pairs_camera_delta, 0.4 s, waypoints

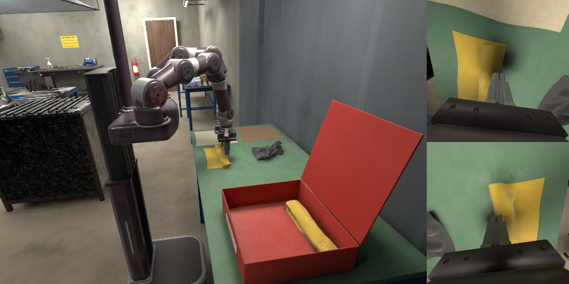R 74 56 1310, 4 92 39, -99 9 -11, 2. L 58 9 1419, 3 92 40, 99 -8 11, 2. Base. Camera 631, -4 -92 -40

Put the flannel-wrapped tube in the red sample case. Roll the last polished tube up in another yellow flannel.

R: position x=+3 y=+10 z=+5 rotation rx=+0.3 ry=-0.1 rz=+0.3 grip=+4 | L: position x=+4 y=+10 z=+4 rotation rx=+0.2 ry=+0.0 rz=-0.1 grip=+4 | base forward=+0 left=+0 turn_left=+0.0
